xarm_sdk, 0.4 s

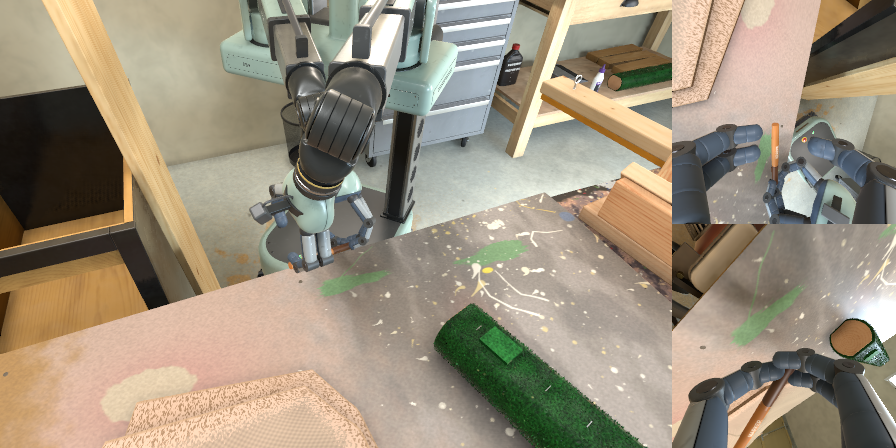R 590 295 88, 41 46 -79, -25 89 39, 0, tips 0 -8 129, 12 -2 128, -12 10 132. L 704 243 187, -6 -36 -93, -53 -78 33, 44, tips 0 32 130, 12 -28 130, -12 -31 131. Camera 1084 498 657, -65 -31 -69, -42 91 0
right.set_servo_cartesian([589.9, 295.1, 87.8, 153.6, 28.3, -177.8])
right.set_gripper_position(0)
right.move_thumb(0.0, -8.0, 129.1)
right.move_index(11.5, -2.1, 127.7)
right.move_middle(-11.5, 10.1, 131.8)
left.set_servo_cartesian([704.2, 242.6, 187.2, 160.4, -8.5, -31.2])
left.set_gripper_position(298)
left.move_thumb(0.0, 31.9, 130.2)
left.move_index(11.5, -28.3, 130.5)
left.move_middle(-11.5, -30.6, 130.8)

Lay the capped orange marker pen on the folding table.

right.set_servo_cartesian([610.1, 300.7, 35.4, 167.6, 7.3, -187.4])
right.move_thumb(0.0, 6.9, 116.9)
right.move_index(11.5, -8.5, 122.2)
right.move_middle(-11.5, -8.9, 121.8)
left.set_servo_cartesian([724.8, 271.3, 237.7, 176.2, -20.3, -28.8])
left.set_gripper_position(303)
left.move_thumb(0.0, 32.0, 129.3)
left.move_index(11.5, -29.9, 130.6)
left.move_middle(-11.5, -31.0, 130.8)
